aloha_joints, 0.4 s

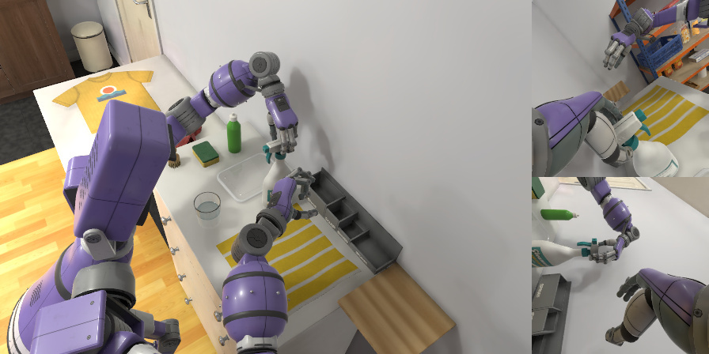R joints 129 43 -83 124 35 -40 22, 531 33 1255, 86 21 -46, 3 89 46, 60, tips 15 9 125, 24 84 126, 6 85 125, -10 40 67. L joints 114 54 -49 75 112 -99 -42, 519 274 1203, 3 -10 -99, -30 95 -11, 44, tips 15 -18 124, 24 -76 126, 6 -76 125, -10 -40 66. Torso joints 434. Base. Camera 295 -513 1955, 15 66 -74, 98 -20 2
[1.994, 0.942, -0.848, 1.302, 1.949, -1.729, -0.725, 0.46, 0.015, -0.018, 0.124, 0.024, -0.076, 0.126, 0.006, -0.076, 0.125, -0.010, -0.040, 0.066, 2.256, 0.753, -1.447, 2.164, 0.613, -0.698, 0.379, 0.63, 0.015, 0.009, 0.125, 0.024, 0.084, 0.126, 0.006, 0.085, 0.125, -0.010, 0.040, 0.067, 0.434, 0.000, 0.000, 0.000]

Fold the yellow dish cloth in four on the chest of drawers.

[2.119, 0.853, -0.842, 1.203, 1.927, -1.814, -0.671, 0.62, 0.015, -0.010, 0.124, 0.024, -0.084, 0.126, 0.006, -0.084, 0.125, -0.010, -0.040, 0.065, 2.362, 0.775, -1.518, 2.145, 0.938, -0.607, 0.236, 0.63, 0.015, 0.009, 0.125, 0.024, 0.084, 0.126, 0.006, 0.085, 0.125, -0.010, 0.040, 0.067, 0.434, 0.000, 0.000, 0.000]
